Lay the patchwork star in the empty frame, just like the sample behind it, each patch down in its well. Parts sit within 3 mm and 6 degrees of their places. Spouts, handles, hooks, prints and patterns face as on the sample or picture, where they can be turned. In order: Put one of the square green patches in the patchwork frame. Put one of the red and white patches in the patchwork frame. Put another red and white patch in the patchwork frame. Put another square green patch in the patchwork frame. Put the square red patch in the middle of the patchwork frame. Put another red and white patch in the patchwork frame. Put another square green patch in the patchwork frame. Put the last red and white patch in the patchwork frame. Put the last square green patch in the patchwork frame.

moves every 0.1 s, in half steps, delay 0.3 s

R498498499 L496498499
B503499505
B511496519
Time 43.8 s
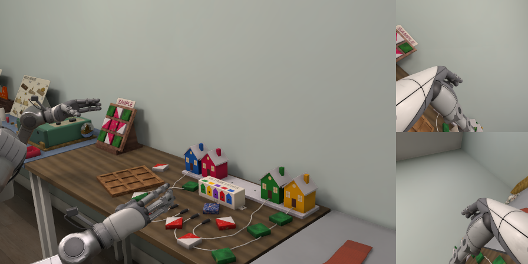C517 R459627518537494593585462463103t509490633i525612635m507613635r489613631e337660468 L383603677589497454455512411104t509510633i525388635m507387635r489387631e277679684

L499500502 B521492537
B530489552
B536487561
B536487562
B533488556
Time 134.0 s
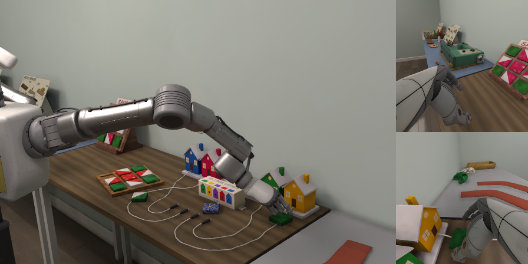C517 R559677590550579537556503417051t511505634i516597636m507547580r489543571e476577551 L321654736554579530552497414038t513486634i516412635m507453580r489457571e239565711

hold
hold
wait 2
R496496502
hold
hold
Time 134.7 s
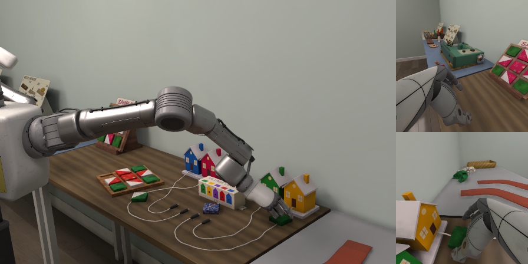C517 R559679589550579537556503417051t511505634i516597636m507547580r489543571e477578551 L321654735554579530552497414038t513486634i516412635m507453580r489457571e240565711

R496496499
hold
Rt500501500i500499500
R498506499t501504500i500496500
R498518499t501507500i500493500
R498522499t502510500i500490500
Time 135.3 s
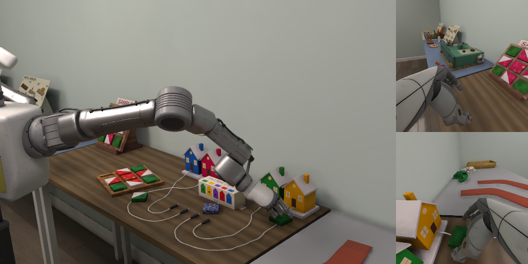C517 R559679590550579537556503417050t511505634i516597636m507547580r489543571e477577551 L321654735554579530552497414038t513486634i516412635m507453580r489457571e240565711

R498520499t502511500i500490500
R496514499t500499500i500498500
R496506499t500504500i500496500m500500499r500500499
Rt500509499i500490499m500500497r500500497
Rt501515498i501486498m500500496r500500497
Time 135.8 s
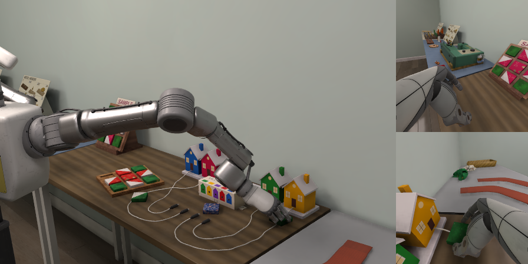C517 R559684590550579537556503417034t513516634i517586636m507547580r489543571e478580554 L321654735554579530552497414038t513486634i516412635m507453580r489457571e240565711

Rt500513498i501487498r500500497
Rt500514498i501485498m500500497r500500497
Rt501514498m500500497r500500497
Rt500514498m500500497r500500497
Rt500514498m500500497r500501497
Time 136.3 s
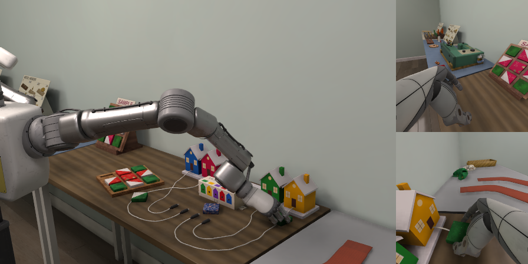C517 R559684590550579537556503417032t513517634i517584635m507547576r489543567e478580555 L321654735554579530552497414038t513486634i516412635m507453580r489457571e240565711

Rt500514498m500500497r500501497
Rt500514498m500500497
R497490501t500514498m500500497r500501498
R497480501t500514498m500501498
R498464499t500514498m500501498r500501499
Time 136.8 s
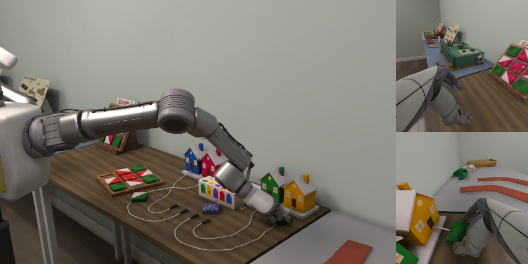C517 R559684590550579537556503417032t513517634i516584635m507547571r489544562e478580555 L321654735554579530552497414038t513486634i516412635m507453580r489457571e240565711

R496450499t500514498m500501499r500502499
R487434505500504500500t500514498
R475422515500506500500t500514498
R456420528500512500500t500514498
R438424540500518500500t500514498
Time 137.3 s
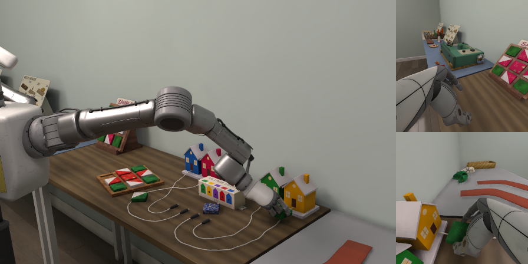C517 R558674590550579536555503417032t513517634i516584635m507548568r489547560e475576548 L321654735554579530552497414038t513486634i516412635m507453580r489457571e239565711

R424434550500520500500t500514498
R417444552500522500500t500514498
R415454556500524500500t500514498
R411460558500526500500t500514498
R409466561498526499500t500514498e520492570
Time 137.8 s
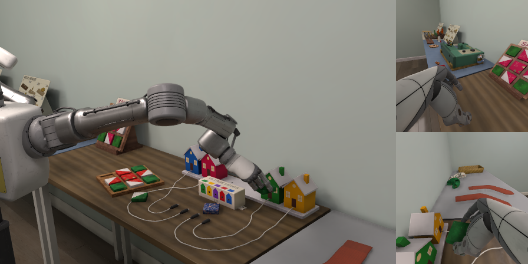C517 R542656600555579528542503409032t513517634i516584635m507548568r489547560e473572544 L321654735554579530552497415038t513486634i516412635m507453580r489457571e240565711

R407470560498526499500t500514498e519488581
R406474561500528500500t500514498
R406478561500528500500t500514498
R406482561500528500500t500514498
R407486560500528500500t499514498
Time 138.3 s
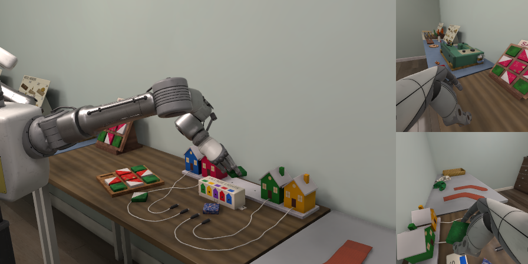C517 R519647615560578514519503402032t513517634i516584635m507548568r489547560e477570559 L321654736554579530552497414038t513486634i516412635m507453580r489457571e239565710

R406488561499526502500t499514498e500490612
R406490561499526502500t499514498e488474619
R405490560500528500500t499514498e478466623
R405492560500528500500t499514498e471472619
R406494561500528500500t499514498e466480615
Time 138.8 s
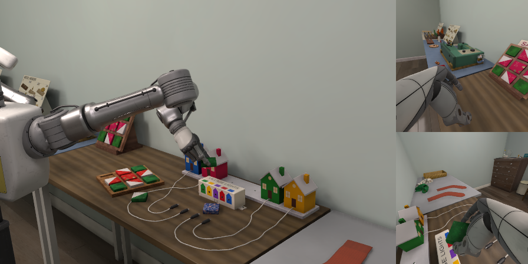C517 R495644630562579499495503400032t513517634i516584635m507548568r489547560e477567585 L321654736554579530552497415038t513486634i516412635m507453580r489457571e239565710

R407496560500528500500t499514498e467494604
R407500560502528501500t499514498e464498597
R407504560502528501500t499514498e457498597
R409504561502528501500t499514498e458508592
R407504560500528500500t499514498e461520585
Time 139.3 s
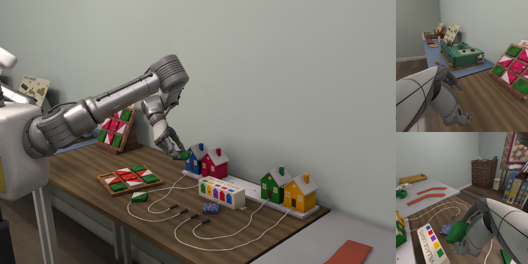C517 R470643646560578484471503404032t513517634i516584635m507548568r489547560e469562613 L321654736554579530552497415038t513486634i516412635m507453580r489457571e239565710

R408508558500526500500t499514498e460524579
R408512558502526501500t499514498
R408514558502528501500t499514498
R408516558502528501500t499514498
R410520559502526501500t499514498
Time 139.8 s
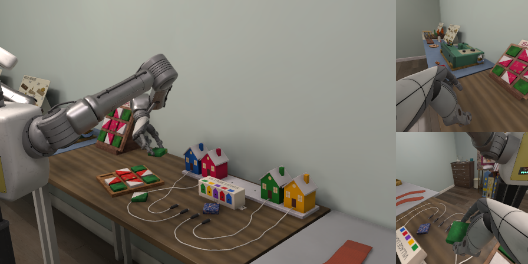C517 R446644661555578470448503414032t513517634i516584635m507548568r489547560e459565634 L321654736554579530552497415038t513486634i516412635m507453580r489457571e239565710

R411522558502526501500t499514498
R410526557502526501500t498514498
R410528557502526501500t498514498
R414534554500526500500t498514498e446550553
R414540554501526498500t498514498e440548551
